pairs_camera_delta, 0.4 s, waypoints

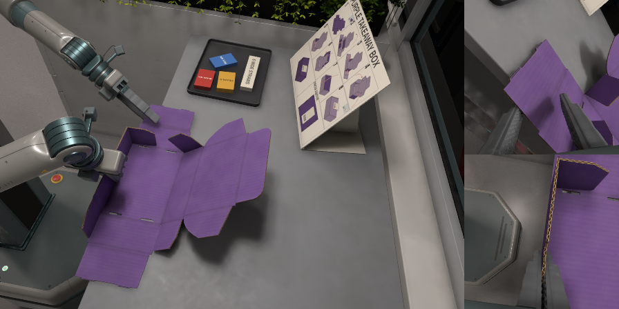R -299 55 876, 0 31 95, 98 17 -5, 2. L -235 -104 1014, 69 65 32, 43 0 -90, 56. Base. Camera 1565, 7 -61 -79

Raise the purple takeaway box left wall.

R: position x=-2 y=+0 z=+0 rotation rx=+0.1 ry=-0.4 rz=+0.0 grip=-2 | L: position x=+5 y=-20 z=-73 rotation rx=+17.0 ry=+8.3 rz=+10.6 grip=-12 | base forward=+0 left=+0 turn_left=+0.0
